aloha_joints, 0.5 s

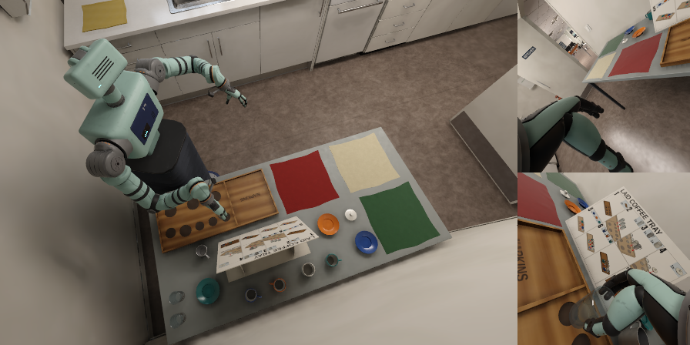R joints 14 13 -5 118 33 -128 86, 438 -283 959, 0 -1 -100, 81 -59 0, 43, tips 13 10 104, 18 65 105, 3 65 105. L joints 16 55 -7 135 79 -113 80, 397 288 1053, 0 0 -100, -100 0 0, 81, tips 13 10 103, 18 -89 104, 3 -89 105. Torso joints 346. Base. Camera 681 -514 2066, -8 39 -92, 98 17 -2
[0.279, 0.964, -0.129, 2.347, 1.379, -1.969, 1.393, 1.00, 0.013, 0.010, 0.103, 0.018, -0.089, 0.104, 0.003, -0.089, 0.105, 0.245, 0.233, -0.090, 2.068, 0.584, -2.227, 1.506, 0.53, 0.013, 0.010, 0.104, 0.018, 0.065, 0.105, 0.003, 0.065, 0.105, 0.346, 0.000, 0.000, 0.000]

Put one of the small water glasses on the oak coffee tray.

[0.278, 0.963, -0.129, 2.347, 1.377, -1.967, 1.391, 1.00, 0.013, 0.010, 0.103, 0.018, -0.089, 0.104, 0.003, -0.089, 0.105, 0.218, 0.282, -0.166, 1.980, 0.514, -2.057, 1.519, 0.35, 0.013, 0.025, 0.103, 0.017, 0.056, 0.104, 0.004, 0.061, 0.104, 0.346, 0.000, 0.000, 0.000]
